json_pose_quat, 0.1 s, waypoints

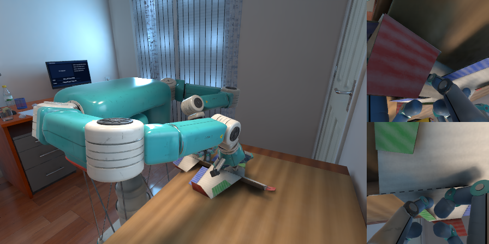R 480 49 845, 4 53 -85, -52 74 43, 4, tips 0 2 122, 19 0 91, 0 19 91, -20 0 91. L 372 64 838, 41 -23 -88, 26 96 -13, 7, tips 0 0 123, 19 0 91, 0 -20 91, -19 0 91. Base. Camera 615 -522 1220, -48 81 -34, 87 50 -3
{"right": {"position": [0.480, 0.049, 0.845], "rotation": [0.095, -0.253, 0.927, 0.259], "gripper": 0.004, "thumb": [0.000, 0.002, 0.122], "index": [0.019, 0.000, 0.091], "middle": [0.000, 0.019, 0.091], "ring": [-0.020, 0.000, 0.091]}, "left": {"position": [0.372, 0.064, 0.838], "rotation": [0.223, 0.112, 0.964, -0.092], "gripper": 0.007, "thumb": [0.000, 0.000, 0.123], "index": [0.019, 0.000, 0.091], "middle": [0.000, -0.020, 0.091], "ring": [-0.019, 0.000, 0.091]}, "base": [0.000, 0.000, 0.000]}

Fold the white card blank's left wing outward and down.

{"right": {"position": [0.480, 0.048, 0.840], "rotation": [0.092, -0.253, 0.928, 0.258], "gripper": 0.017, "thumb": [0.000, -0.011, 0.128], "index": [0.020, 0.000, 0.091], "middle": [0.000, 0.020, 0.091]}, "left": {"position": [0.373, 0.065, 0.836], "rotation": [0.225, 0.119, 0.963, -0.091], "gripper": 0.006, "thumb": [0.000, 0.000, 0.122], "index": [0.020, 0.000, 0.093], "middle": [0.000, -0.020, 0.092]}}
